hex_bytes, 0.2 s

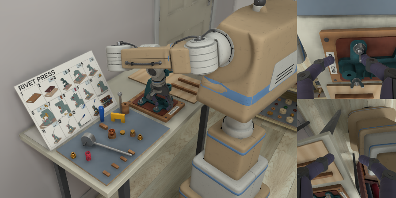R 406 754 1329, -19 97 -14, 56 -1 -83, 45, tips 0 -31 146, 0 30 146. L 64 800 1127, 14 97 20, -81 0 59, 47, tips 0 33 147, 0 -30 146. Base. Camera 853, 0 56 83, 100 0 0

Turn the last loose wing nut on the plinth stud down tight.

800800800800800800A538008008008008008007FB7E980A800800800BED8007F07F5800800800800800800
